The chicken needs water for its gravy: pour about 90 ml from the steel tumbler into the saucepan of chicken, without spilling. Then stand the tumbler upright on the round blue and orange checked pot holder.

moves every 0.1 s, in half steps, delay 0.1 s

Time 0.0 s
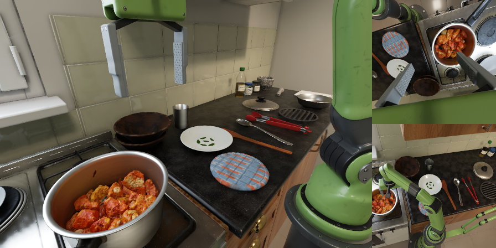C525 R487519325500600500427500432104

hold
R501502503498502499500
R506506507497504497500
R517518523493514495500
R529534543486528491500
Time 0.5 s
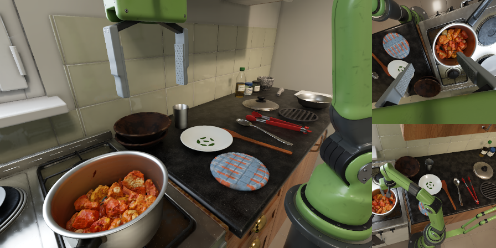C525 R488520328502600497424500435104

R538544563479544488500
R545550579473556488500
R547550590470562489500
R545548596471566491500
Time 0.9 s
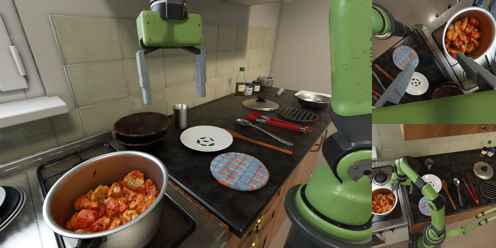C525 R497530343505597477405497468104

R542546599472568496500
R537544601475568499500
R532542608476566502500
R531540612477564504500
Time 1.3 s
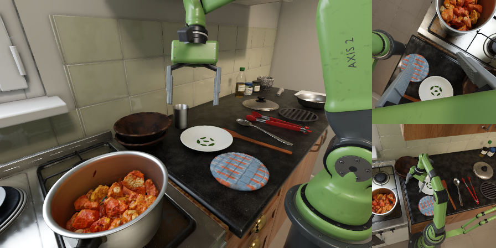C525 R506541368487589457403497523104

R529538617478564509500
R525538622481564512500
R523540628482562513500
R520542634486558516500
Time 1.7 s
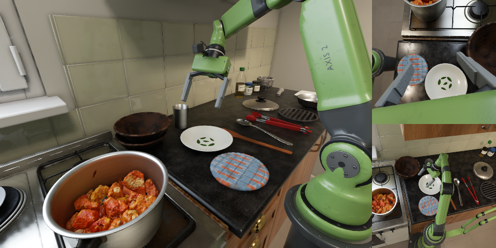C525 R512549393459580456424496565104

R515542636487554517500
R511542636489552519500
R506548637490552522500
R499552639491550524500
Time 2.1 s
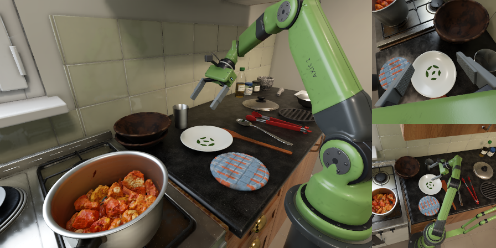C525 R514557419436570468450494586104

R488554628489546524500
R478556609488542526500
R471552583488534521500
R470542557489524517500
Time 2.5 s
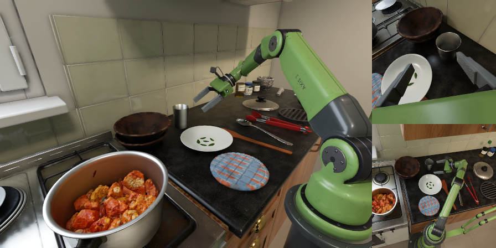C525 R511569443417554485481498598104

R475526531494514511500
R484514513496508505500
R490506503
hold
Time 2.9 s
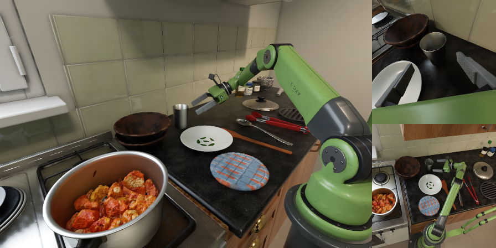C525 R508572446414550488486500599104

hold
hold
R489506500
R478512500499500502500
R458524497
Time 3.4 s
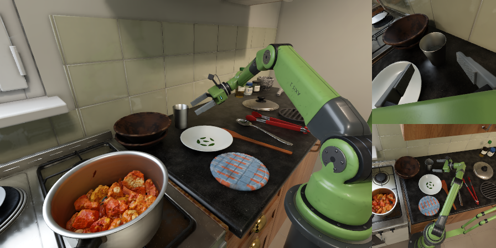C525 R507573446414550488486500599104

R442534495
R432540494
R434536494
R446530495
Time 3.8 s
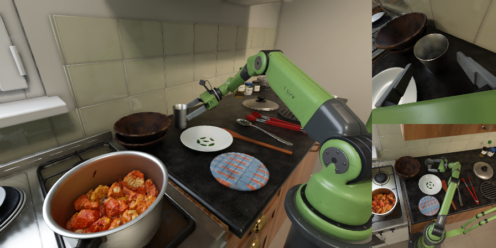C525 R495580445414550488486500599104

R461522496502502501479
R475514497
R488508498500500500500
hold
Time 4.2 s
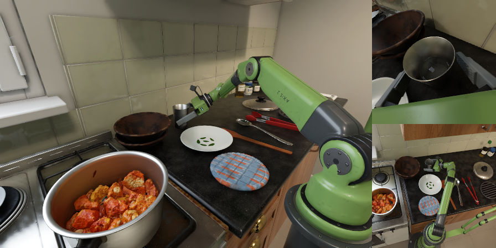C525 R487584444414550489487500599093

hold
hold
R500500500500500500460
R500500500500500500460
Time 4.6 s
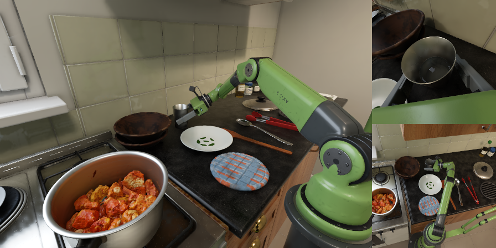C525 R487585444414550488487500599076

R500500500500500500460
R500500500500500500490
R500500500500500500490
R500500500500500500490
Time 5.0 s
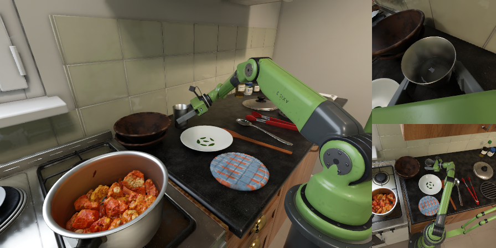C525 R487585444414550488487500599067

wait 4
R500496500
R500488500
R501468498
R500448496500498500500
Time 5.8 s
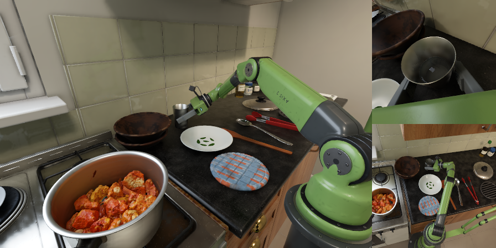C525 R487582444414550488487500599067

R499422487500496500500
R497406473500492500500
R495402456500486500500
R493408438499480502500
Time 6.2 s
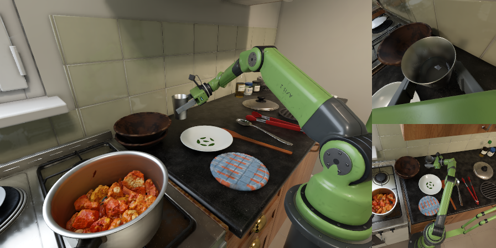C525 R487567440415550485483500598067

R492422420499474502500
R490436407500470500500
R489450398500468500500
R491462394500466500500
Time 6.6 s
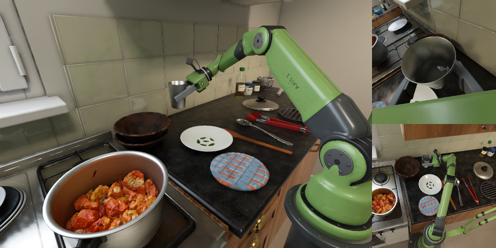C525 R485551423419550470465500594067

R490472390500466500500
R490478390500466500500
R490482390499466502500
R491486388497468501500
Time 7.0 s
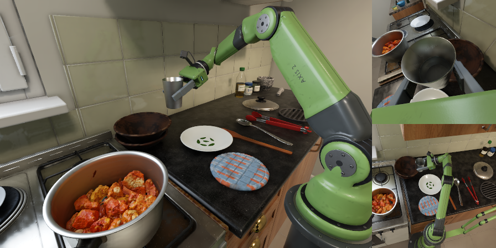C525 R482545397430550449441499581067

R491492386498468499500
R491494386500470500500
R491496386500472500500
R490496385498472499500
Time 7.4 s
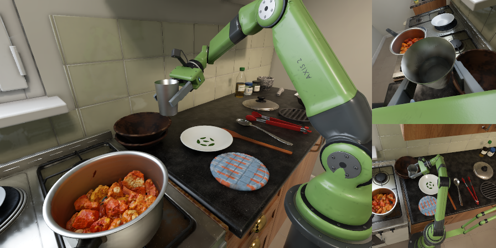C525 R480543377440550437427500568067

R492498384495474496500
R495500383495476492500
R497500382490480486500
R500502380488482481500
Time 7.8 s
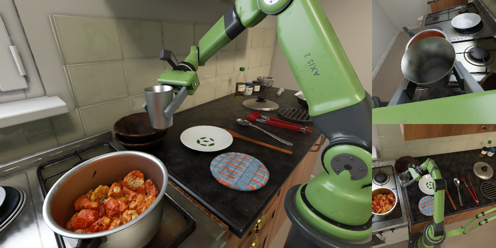C525 R479543349457550425415507553067

R502502381485484477500
R502500381485486473500
R501500383485488471500
R502502387486492469500
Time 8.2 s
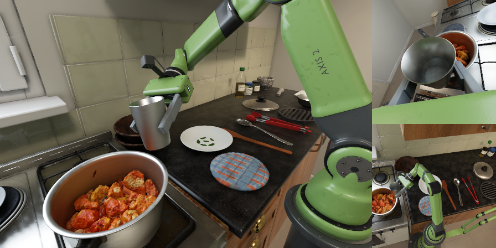C525 R479543324474548416414528542067

R500502402485494471500
R501502417485496471500
R500502438486498474500
R502502456489500479500
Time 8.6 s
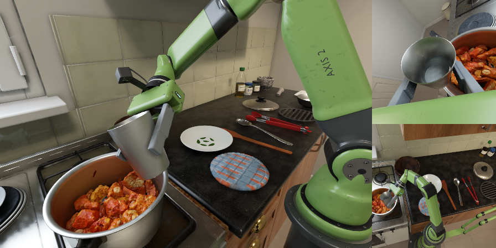C525 R479544307486544411419547536067

R501502475493502485500
R500500487495500490500
R501500498498500495500
hold
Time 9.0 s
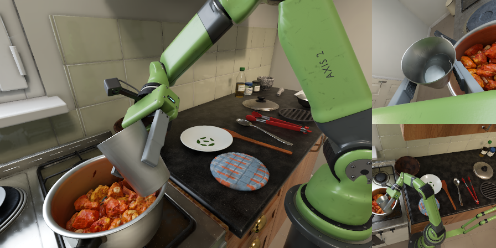C525 R479544302490541409425557534067

hold
hold
R500498500499500497500
R500498500498500493500
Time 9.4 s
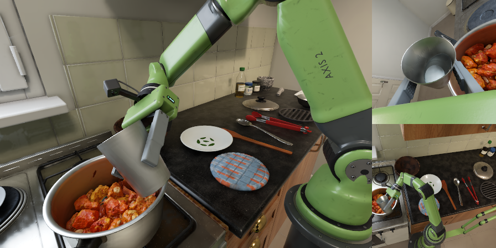C525 R479544302490540409425557534067

R503500499495500485500
R505500498491500479500
R505500498488500474500
R505500498487500472500
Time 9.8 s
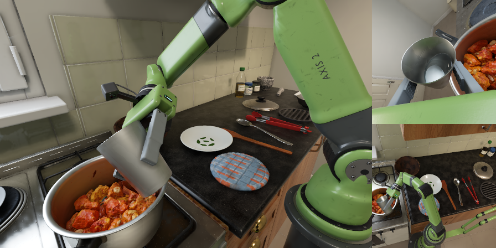C525 R480544302495536407434569530067

R503500499488500474500
R503500499489500477500
R503500499492500482500
R503500499493500485500
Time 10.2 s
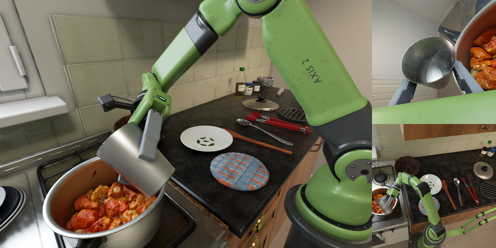C525 R481544302501529404447581524067

R500498500494500487500
R500498500495500490500
R500498500495500490500
R500500500495500490500
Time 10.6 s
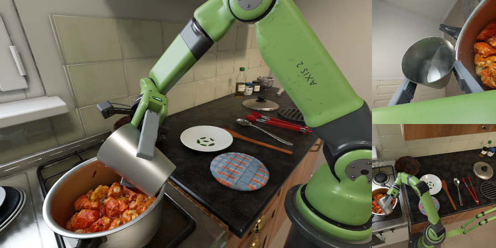C525 R481544302503525403454586521067

R500500500495500490500
R500498500495500490500
R500498500495500490500
R499498502495500490500
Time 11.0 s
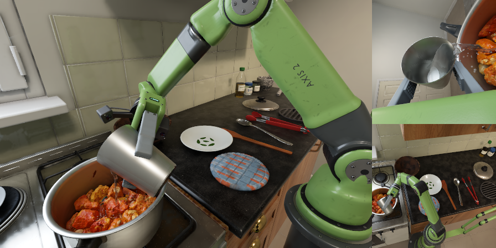C525 R481544302505522403460590518067

R499498502495500490500
R498496499495500490500
R498496499495500490500
R500496500495500490500
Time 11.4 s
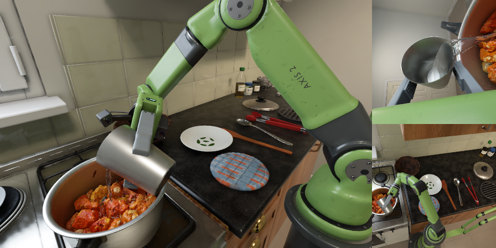C525 R481543302507518402467593515067

R499498502495500490500
R497498501495500490500
R498496499495500490500
R500496500495500490500
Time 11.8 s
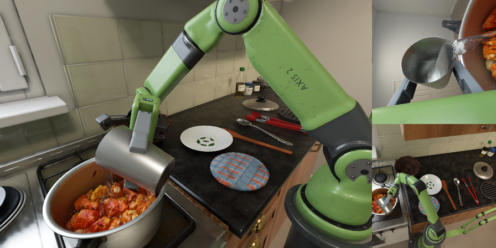C525 R480543302508514401475596512067

R499496502495500490500
R497496501495500490500
hold
R500500500500500500500
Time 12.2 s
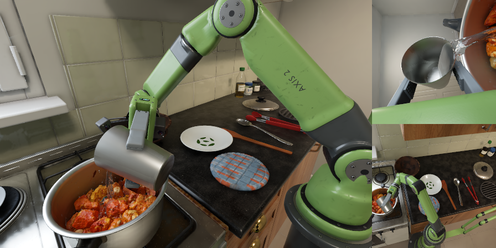C525 R480542302509511401481598509067

R503504499505500510500
R504506500509500521500
R504508500513500528500
R503506499513500533500
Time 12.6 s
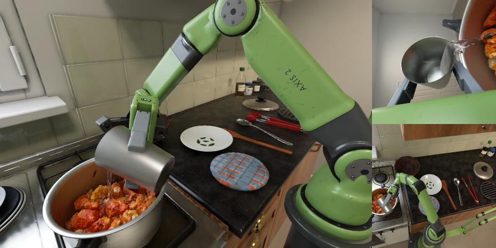C525 R481543302508516402471595513067

R501504498515500533500
R500502500515500533500
R500502500515500533500
R499500502515500533500
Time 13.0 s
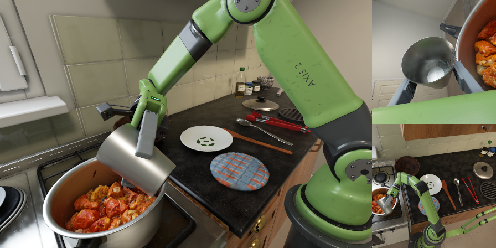C525 R481544302502528404449583523067

R499498504515500533500
R503498510515500533500
R512498519513500533500
R525498531515500533500
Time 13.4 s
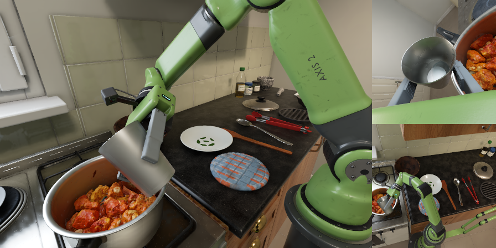C525 R482544304493539408429562532067

R541498545515500533500
R552500556515500533500
R560502563515498533500
R563504566513498533500
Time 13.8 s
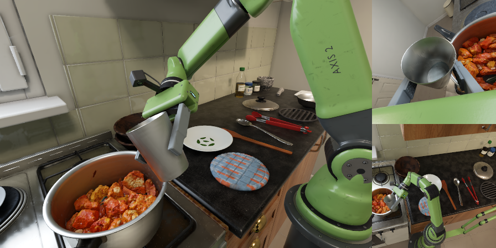C525 R490544313483546413418542538067

R566504569514500531500
R566506569513500528500
R566510569512500524500
R568514570511500521500
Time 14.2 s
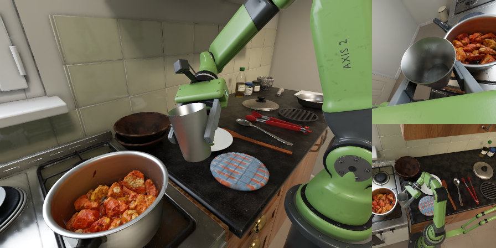C525 R506545330471549418411516542067

R569516566508500518500
R569520566505502515500
R570526565504502512500
R569534562505502508500
